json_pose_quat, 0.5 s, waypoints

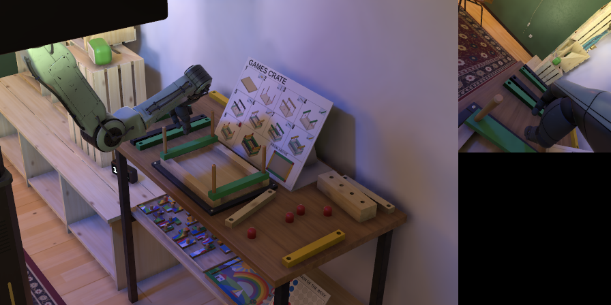R 611 166 98, 16 1 -99, 4 100 2, 15, tips 20 33 148, 20 80 150, 8 53 90, -13 48 80. Base. Camera -540 -1614 1289, 51 68 -52, 80 -60 0
{"arm": {"position": [0.611, 0.166, 0.098], "rotation": [0.078, 0.018, 0.997, 0.007], "gripper": 0.015, "thumb": [0.020, 0.033, 0.148], "index": [0.020, 0.080, 0.150], "middle": [0.008, 0.053, 0.090], "ring": [-0.013, 0.048, 0.080]}, "base": [0.000, 0.000, 0.000]}

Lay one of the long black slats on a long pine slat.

{"arm": {"position": [0.653, 0.312, 0.059], "rotation": [0.001, 0.016, 1.000, 0.000], "gripper": 0.016, "thumb": [0.019, 0.032, 0.148]}}
